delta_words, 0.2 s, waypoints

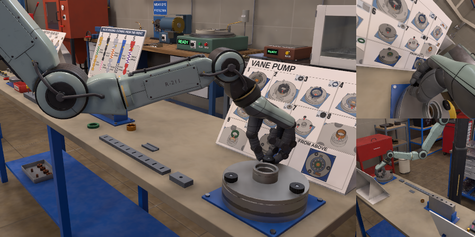R 223 352 787, 0 100 1, 99 0 12, 12, tips 24 38 147, 30 63 148, 10 75 151, -14 51 68. Base. Camera 430, 0 31 95, 100 0 0

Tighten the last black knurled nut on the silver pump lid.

R near 8 tipnear 1 cw 6 close 12t499516495i499496498m497479490r500501499 B500500500
